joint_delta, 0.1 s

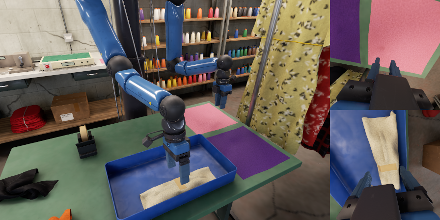R joints -15 36 52 -3 -77 -75, 662 -73 74, 19 0 -98, 98 0 19, 82. L joints 24 -7 115 1 -105 -114, 371 338 92, 6 0 -100, -100 1 -6, 30. Torso joints 751. Base. Camera 1036 -286 548, -80 36 -49, 42 91 -1

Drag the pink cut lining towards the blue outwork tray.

R492483564500437505500 B500500500
